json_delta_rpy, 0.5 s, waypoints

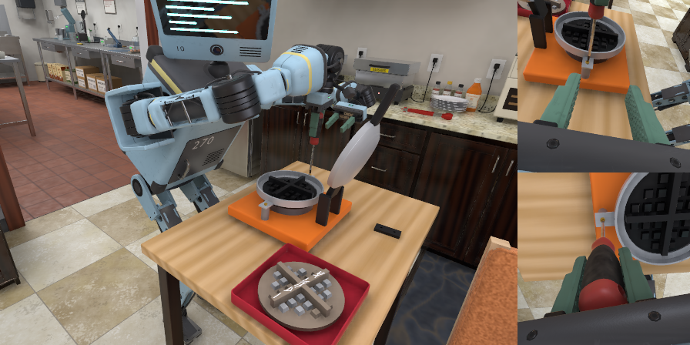R 457 88 237, -4 0 -100, 15 -99 -1, 32. L 446 264 210, -8 -92 -38, -100 8 0, 49. Base. Camera 873 -753 520, -54 73 -42, 79 61 5

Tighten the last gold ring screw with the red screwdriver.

{"right": {"position": {"x": 0.6, "y": 0.0, "z": 0.2}, "rotation": {"roll": -0.4, "pitch": -0.2, "yaw": 50.6}, "grip": 0.00}, "left": {"position": {"x": 0.2, "y": 0.1, "z": -0.6}}, "base": {"forward": -0.1, "left": -0.1, "turn_left": 0.0}}
